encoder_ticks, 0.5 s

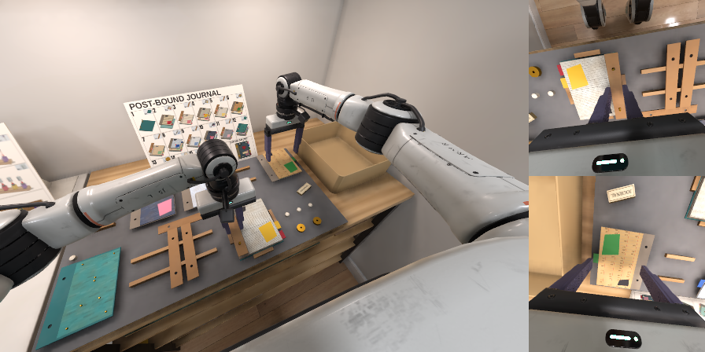R joints 83 23 -82 38 -98 88 -169, 635 -289 74, 0 0 -100, -6 100 0, 113. L joints 73 8 -84 91 -107 94 -95, 406 -31 51, 0 0 -100, -5 100 0, 27. Torso joints 359. Base. Camera 145 -28 528, 64 -24 -73, -35 -94 0
2987,2313,1113,2484,932,3045,129,113,2876,2134,1097,3087,833,3123,966,27,359,0,0,2048

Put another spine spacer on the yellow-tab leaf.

2961,2302,1109,2465,928,3014,123,113,2864,2134,1085,3081,820,3108,963,17,359,0,0,2048
